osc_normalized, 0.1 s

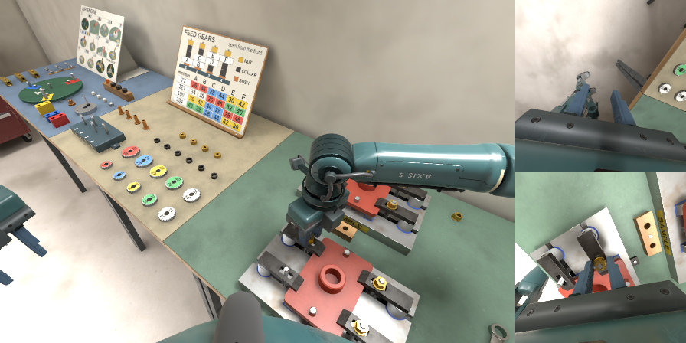R 393 -130 951, 1 0 -100, 55 -84 0, 25. L 319 356 1032, 0 0 -100, 86 -52 1, 41. Base. Camera 112 -4 1407, 72 -4 -69, -5 -100 0

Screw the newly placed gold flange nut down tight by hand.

[0.000, 0.000, 0.000, 0.000, 0.000, -0.094, 0.55, 0.000, 0.000, 0.000, 0.000, 0.000, 0.000, 0.26, 0.000, 0.000, 0.000]
